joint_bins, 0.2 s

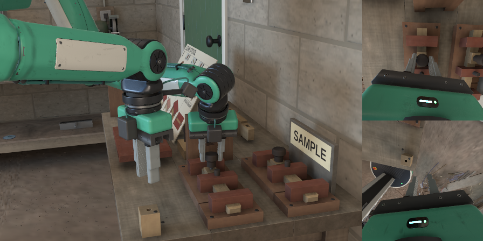R joints 51 44 -83 106 -123 78 16, 487 -196 167, 0 1 -100, 74 -67 0, 28. L joints 24 -8 -25 67 -11 -104 129, 565 91 88, -9 32 -94, 97 25 0, 32. Torso joints 871. Base. Camera 698 -900 495, -19 93 -30, 98 19 -4

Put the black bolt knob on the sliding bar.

128 128 128 128 128 128 128 64 128 128 128 127 128 129 128 0 128 128 128 128
